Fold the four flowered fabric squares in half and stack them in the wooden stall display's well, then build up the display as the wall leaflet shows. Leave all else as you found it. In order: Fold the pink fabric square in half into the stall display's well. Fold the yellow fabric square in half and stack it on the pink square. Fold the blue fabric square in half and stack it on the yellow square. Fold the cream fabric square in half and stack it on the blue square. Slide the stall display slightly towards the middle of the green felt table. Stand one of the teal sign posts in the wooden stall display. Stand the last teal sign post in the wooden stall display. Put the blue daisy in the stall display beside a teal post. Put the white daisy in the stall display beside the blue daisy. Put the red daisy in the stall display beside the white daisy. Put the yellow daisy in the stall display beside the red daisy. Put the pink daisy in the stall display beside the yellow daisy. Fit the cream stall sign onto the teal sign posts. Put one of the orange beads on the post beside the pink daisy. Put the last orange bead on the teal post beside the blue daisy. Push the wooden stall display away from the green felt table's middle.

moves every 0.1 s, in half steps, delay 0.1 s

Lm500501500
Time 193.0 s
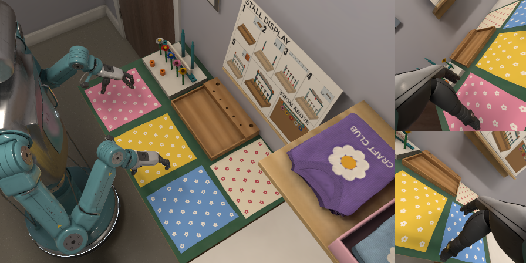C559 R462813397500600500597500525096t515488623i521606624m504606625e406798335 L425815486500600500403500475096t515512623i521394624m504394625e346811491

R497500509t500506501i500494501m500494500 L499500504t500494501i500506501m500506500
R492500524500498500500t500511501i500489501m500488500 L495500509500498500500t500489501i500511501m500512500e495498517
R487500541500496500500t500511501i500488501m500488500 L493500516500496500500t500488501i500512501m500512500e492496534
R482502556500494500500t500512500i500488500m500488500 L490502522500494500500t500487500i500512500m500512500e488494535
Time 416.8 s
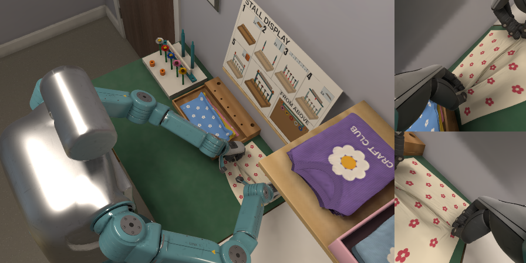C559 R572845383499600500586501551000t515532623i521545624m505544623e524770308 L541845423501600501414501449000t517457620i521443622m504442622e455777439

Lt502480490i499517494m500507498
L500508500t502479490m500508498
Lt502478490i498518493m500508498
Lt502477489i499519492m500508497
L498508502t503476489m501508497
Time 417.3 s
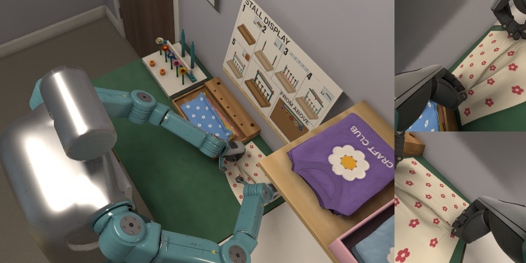C559 R572845383499600500586501551000t515532623i521545624m505544623e524770308 L541845422502600501414502450000t517458621i519444623m504444623e455777439

Lt504476488i503520492m501508497
Li503521491
L498508502t503475487m500509496
Lt501474487
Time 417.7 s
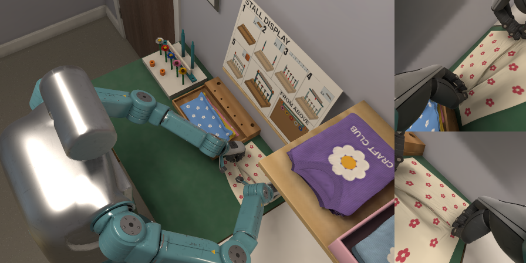C559 R572845383499600500586501551000t515532623i521545624m505544623e524770308 L541845423502600501414502450000t518458621i524445624m504446623e455777439

L498506502
Li496521491m501508497
L498508502t502474486i496521490
Lt502473486i496522490m501509496
hold
L498508500
Lt502472485i496522489m500509496
hold
L498506502t502471485
hold
L498508500i496523489
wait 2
Lm501509495
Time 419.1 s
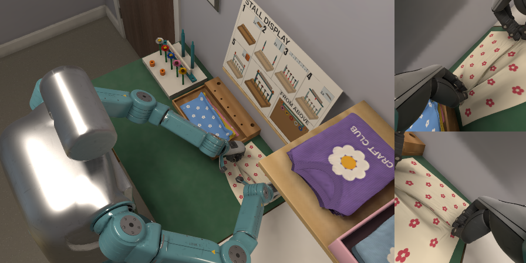C559 R572845383499600500586501551000t515532623i521545624m505544623e524770308 L541845423502600501414502450000t517458622i522445625m504448624e455777439

L498508502
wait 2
R502504500 L498504502
R502500500 L498502502
R500492498500500498500 L500496500
R500484498 L500488500e505488507
R498478498502500498500t505534485 L500482500498498502500e506482513
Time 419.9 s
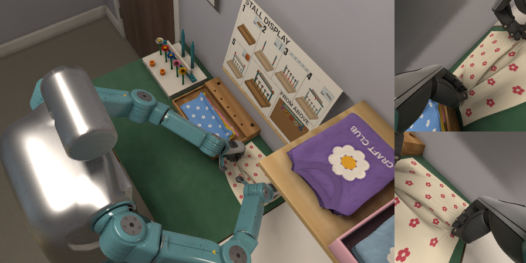C559 R572845383499600499586501551000t515533623i521545624m505544624e524770308 L541844423501600501414501449000t517458623i522445625m505448624e455777439

R498476500 L500478500t503470484e506482513
R498474498 L500474500e504486513
R495470497t505534484 L500472500i497524488
R491470495 L498472500m500509495
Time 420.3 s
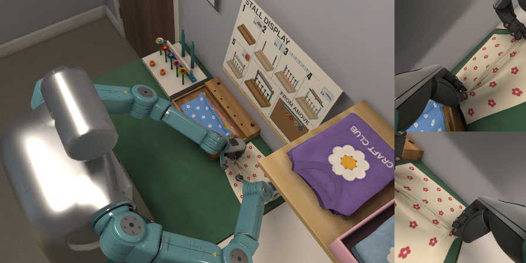C559 R571840383501600500586499551000t514533624i521545624m505544624e525768305 L541840423500600500414500449000t517458623i522445625m505448624e456774442

R493472493 L498470498i497524488
R493472493500498500500 L497470496
R491472494 L497472496500498502500
R488472492 L495474497
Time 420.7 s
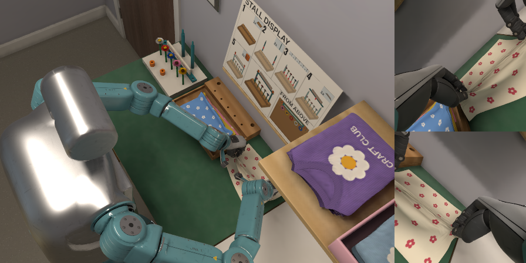C559 R569833382501600500586499551000t514534623i521545624m505544624e525766302 L541833422500600500414500449000t517458623i522445626m504449624e456772445

R486474492 L495474497
R486474492 L493474497
R486474492 L493474495
R486474490 L489474494
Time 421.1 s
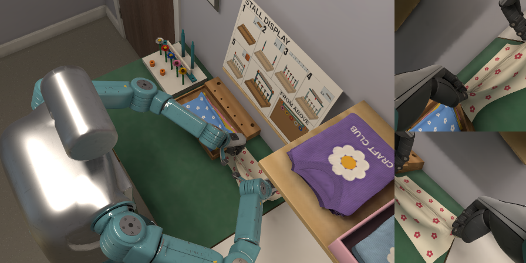C559 R567828380501600500586499551000t514534623i521545624m505544624e526763298 L540828421500600500415500448000t517458623i522445626m504449624e456770447

R484476489 L488474492
R482478491 L486476492
R482478489 L486478492e498488513
R482480489 L484480491
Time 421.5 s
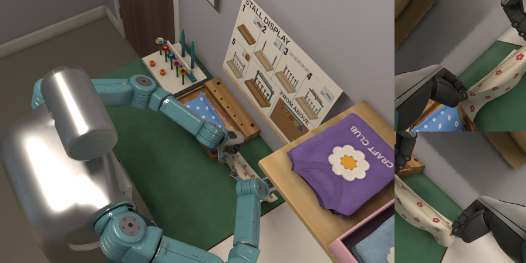C559 R564822378501600500586499551000t514534623i521545624m505544624e525761295 L537822420500600500415500448000t517458623i522445626m504449624e456769449

R481482487 L482482489
R480484489 L482484489
R478484488 L482484489
R478486488e500486486 L480484489
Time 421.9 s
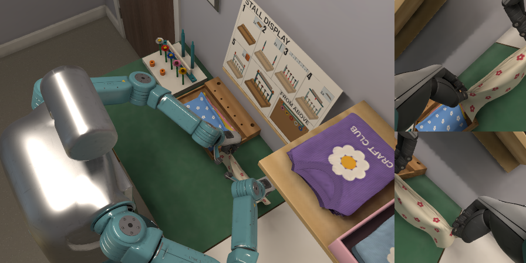C559 R560819376501600501586499551000t514534623i521545624m505544624e525759291 L534819418500600500415500448000t517458623i522445626m504449624e455767451

R476486488 L478486490
R478488490 L478488490
R478490490 L478490490
R482492489 L480492489
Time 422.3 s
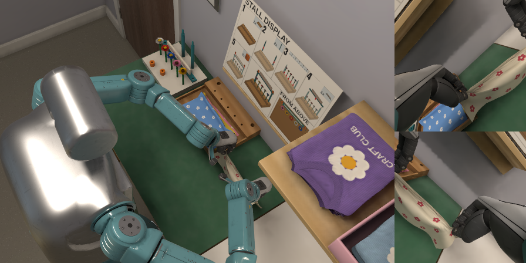C559 R555815373501600500586499551000t514534623i521545624m505544624e524757288 L529815416500600500415500448000t517458623i522445626m504449624e454768453

R484494491 L482494491
R485496495498498502500 L486496492
R487496496 L489498494
R491496495500500500500 L491498495
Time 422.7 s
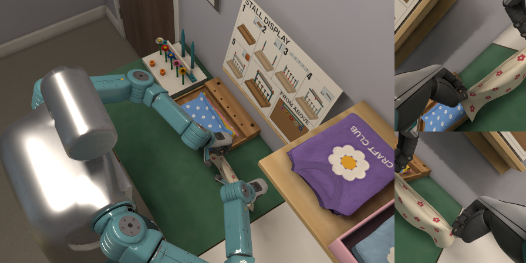C559 R551814371500600500586500552000t514534623i521545624m505544624e523756286 L525814414500600500415500448000t517458623i522445626m504449624e453768454

R495498497 L491498497
R498500498
hold
hold
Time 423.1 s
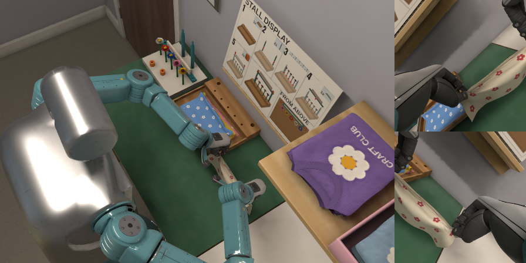C559 R550813371500600500586500552000t514534623i521545624m505544624e523756285 L524813413500600500415500448000t517458623i522445626m504449624e453768454

hold
hold
hold
hold
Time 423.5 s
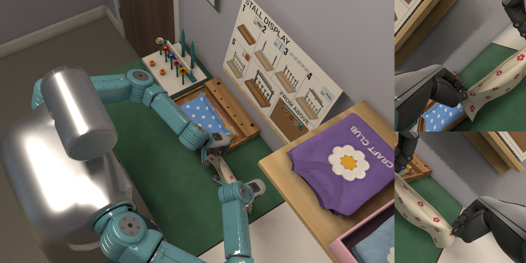C559 R549813371500600500586500552000t514534623i521545624m505544624e523756285 L524813413499600500415500448000t517458623i522445626m504449624e453768454

hold
hold
hold
hold
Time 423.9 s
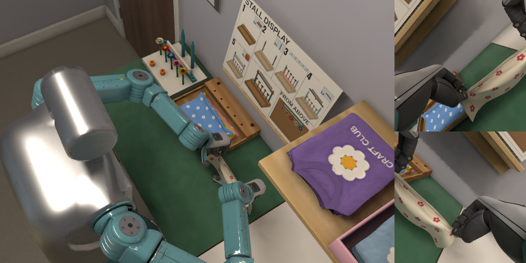C559 R549813371500600500586500552000t514534623i521545624m505544624e523756285 L524813413499600500415500448000t517458623i522445626m504449624e453768454

hold
hold
hold
hold
hold
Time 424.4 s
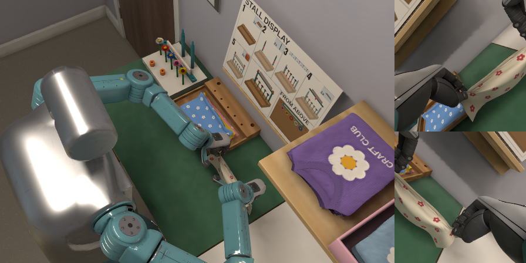C559 R549813371500600500586500552000t514534623i521545624m505544624e523756285 L524813413499600500415500448000t517458623i522445626m504449624e453768454

hold
R495500497 L497500496
R491498494 L493498493
R486498492 L488498490
R484498491 L484498491
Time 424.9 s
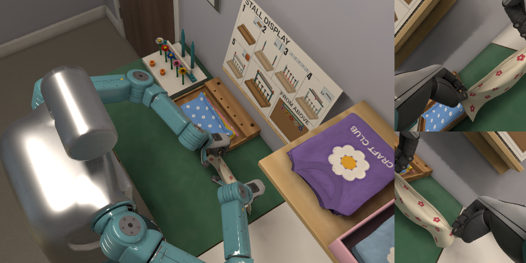C559 R549813370500600500586500552000t514534623i521545624m505544624e523756284 L523813412499600500415500448000t517458623i522445626m504449624e453769454

R484500489 L484500489e497500505
R486504490 L484504489e496500503
R491512495 L493512493e496504501
R500520502 L502520502500500500500e496508501
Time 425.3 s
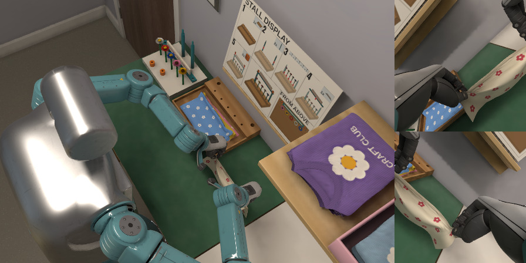C559 R545813368500600500586500552000t514534623i521545624m505544624e522756282 L520813410500600500415500448000t517458623i522445626m504449624e452769454

R516522509 L518522511e498504498
R527520517 L527518517e502500498
R531518517 L529516517
R529518517 L527518517
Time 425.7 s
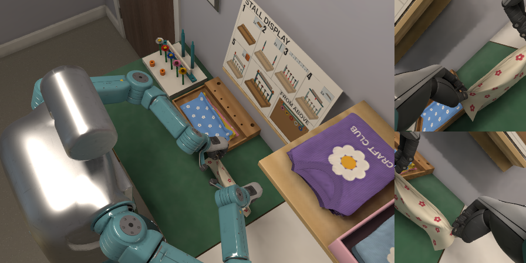C559 R548817370500600500586500552000t514534623i521545624m505544624e522758284 L523817412499600500415500448000t517458623i522445626m504449624e452770454

R527518515500500500500 L527520515
R525520516 L525522516
R525522514 L525522516
R523522514 L525522514
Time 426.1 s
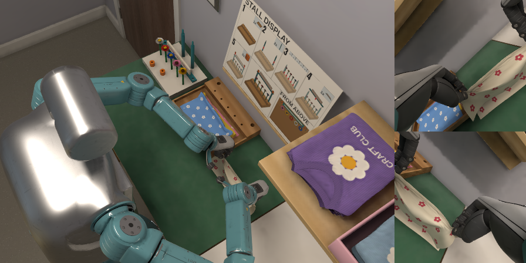C559 R554821373500600500586500552000t514534623i521545624m505544624e524760289 L528822415499600500415499448000t517458623i522445626m504449624e453770452

R523524514 L523522514
R523524514 L523522514
R523524514 L523524514
R523524514 L522526512
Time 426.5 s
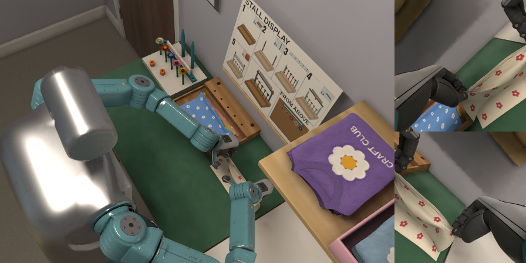C559 R559826376500600500586500552000t514534623i521545624m505544624e524762293 L534826418499600500415499448000t517458623i522445626m504449624e454771450

R522524512 L521526513
R521526513e504504522 L521524515
R521526513 L522524512
R523526514 L522526512
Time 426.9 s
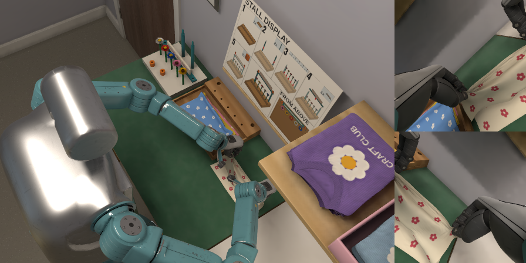C559 R563832379500600500586501552000t514534623i521545624m505544624e525765298 L538832421499600500415499448000t517458623i522445626m504449624e455772446

R521526513 L521526513
R518524511 L518524511
R514520510 L514522510
R514518508 L512520508
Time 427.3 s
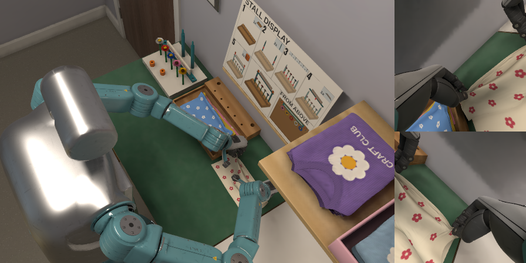C559 R568837382500600500586500552000t514534623i521545624m505544624e525767303 L543837424499600500415499448000t517458623i522445626m504449624e457772442

R511514506 L511518506500500498500
R509510505 L509516505
R507508505 L507514505
R505506503 L507512503
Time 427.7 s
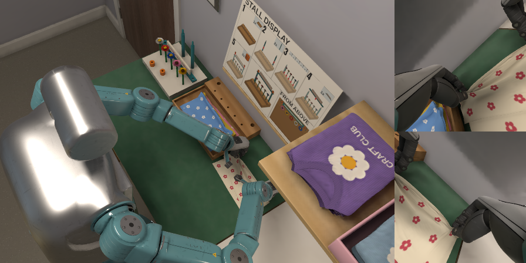C559 R570840383500600500586500552000t514534623i521545624m505544624e525768305 L545841425500600500415500448000t517458623i522445626m504449624e458773438

R504504501 L504510501
R502504502 L502506502
hold
R500500500 L500502500
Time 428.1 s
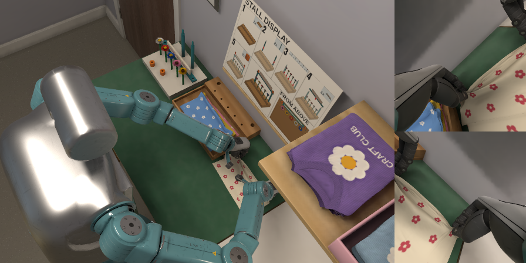C559 R571842384500600500586500552000t514534623i521545624m505544624e525769307 L546843426500600500415500448000t517458623i522445626m504449624e458773436

hold
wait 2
L500502500
L500506500
hold
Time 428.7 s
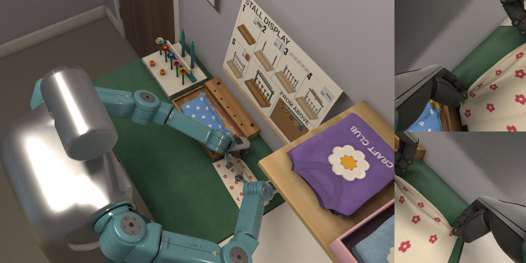C559 R571842384500600500586500552000t514534623i521545624m505544624e525769307 L546843426500600500415500448000t517458623i522445626m504449624e458773436

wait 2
Lt495509501
Lt493524503
Lt493524502
Lt496520500
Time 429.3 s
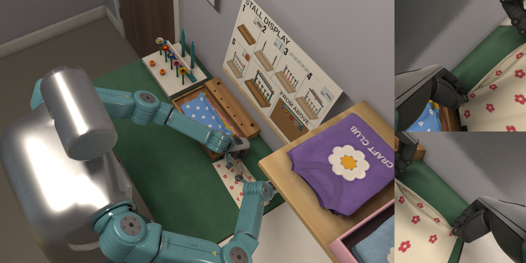C559 R571841384500600500586500552000t514534623i521545624m505544624e525769307 L546844425500600500414500448000t515464624i521451624m504452622e458773435

Lm500501500
Lt499506499
hold
hold
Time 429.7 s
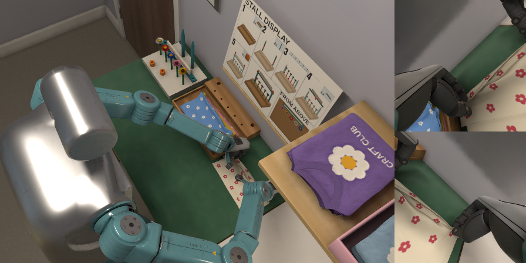C559 R571841384500600500586500552000t514534623i521545624m505544624e525769307 L546844426500600500415500448010t509488625i519469614m505457619e458773435

hold
L500498500502500498500
L498494498503500495500
L496494499503500495500
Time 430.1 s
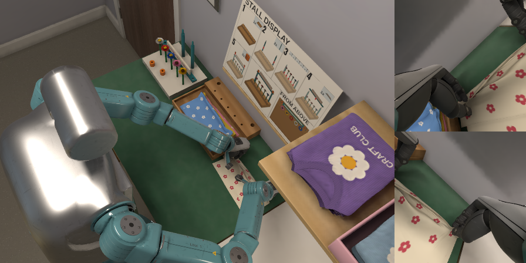C559 R571842384500600500586500552000t514534623i521545624m505544624e525769307 L546844426501600501415501448010t510488624i519469614m505458619e458774435

L496494499503500493500
L496494499505500493500e495500517
L495494497505500493500
L496496499505500493500
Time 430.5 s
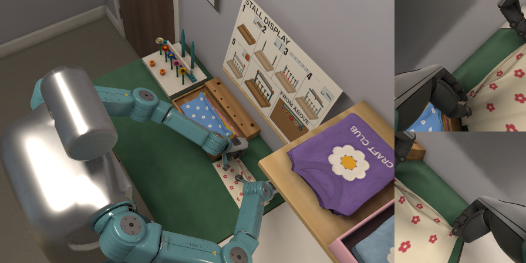C559 R571842384500600500586500552000t514534623i521545624m505544624e525769307 L545842425506600504415507448010t510488624i519469614m505458619e457774439

L494500499505500491500
L493500497505500491500
L493500497505500493500
L493500497505500493500
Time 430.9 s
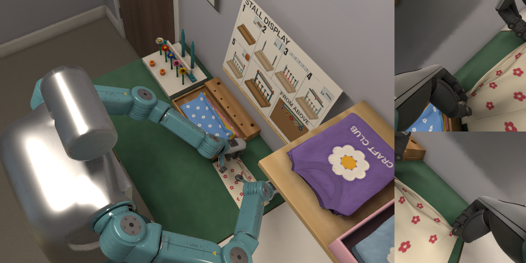C559 R571841384500600500586500552000t514534623i521545624m505544624e525769307 L544842425512599507415514449010t510488624i519469614m505458619e455776441

L493500497505500493500
L493500497503500495500
L496502499501500496500
L498502500502500498500
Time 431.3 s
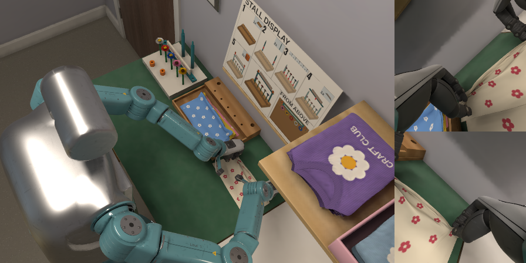C559 R571841384500600500586500552000t514534623i521545624m505544624e525769307 L543842424516598510416519449010t510488624i519469614m505458619e454777442

hold
hold
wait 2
L500502500
hold
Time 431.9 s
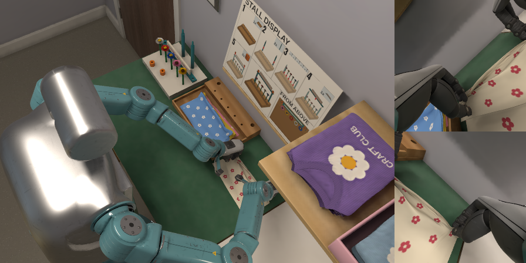C559 R571842384500600500586500552000t514534623i521545624m505544624e525769307 L543842425517598510416520449010t510488624i519469614m505458619e453777443

hold
L500502500
hold
L500502500
L500502500
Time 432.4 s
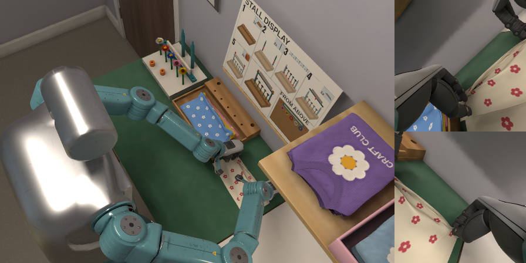C559 R571842384500600500586500552000t514534623i521545624m505544624e525769307 L543843425517598510416520449010t510488624i519469614m505458619e453778442

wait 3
L498502498
L495502497
L491502494
L488502492
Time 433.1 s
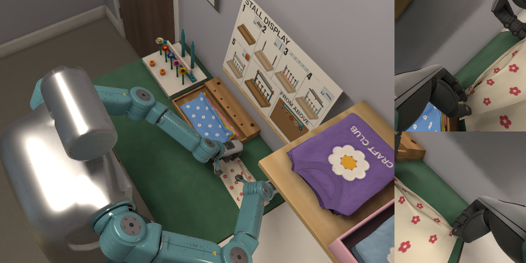C559 R571842384500600500586500552000t514534623i521545624m505544624e525769307 L542843424517598510416520449009t509488624i519469614m505458619e453778442

L488502490
L486502490
L486502488
L486502488
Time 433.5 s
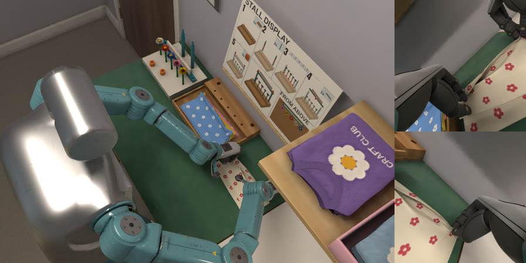C559 R571842384500600500586500552000t514534623i521545624m505544624e525769307 L539843422517598510416520449009t509487624i519469614m505458619e452779443

L486502490
L486502490
L486502490
L486500488
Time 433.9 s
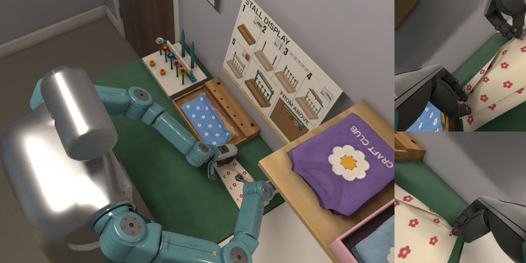C559 R571842384500600500586500552000t514534623i521545624m505544624e525769307 L537843420517598510416520449008t509486624i519469614m505458619e451780444

L486502490
L486502490
L488502492
L490502492
